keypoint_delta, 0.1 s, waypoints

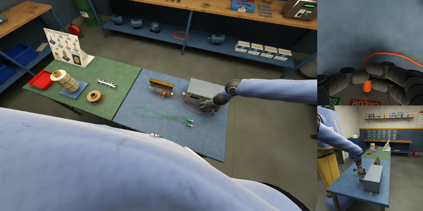R 399 822 377, 5 98 17, -96 0 27, 0, tips 0 -13 159, 15 2 160, -15 12 161. Base. Camera 864, 0 89 45, 100 1 0

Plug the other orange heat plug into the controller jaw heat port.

R503500511502500498502500498t500512493i500491494m500489494 B501500500
